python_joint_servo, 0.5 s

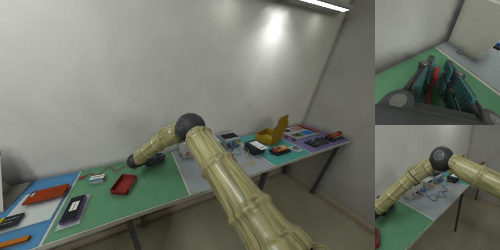R joints 108 -9 37 73 73 82 134, 937 21 31, 60 -67 -44, -75 -66 -1, 22. Torso joints 556. Camera 141 -19 637, 90 -18 -40, -20 -98 0
arm.servo_j([1.892, -0.161, 0.638, 1.279, 1.275, 1.429, 2.332])
arm.gripper.move(0.022)
torso.move(0.556)

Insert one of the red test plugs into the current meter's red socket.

arm.servo_j([1.894, -0.161, 0.639, 1.279, 1.276, 1.430, 2.330])
arm.gripper.move(0.000)
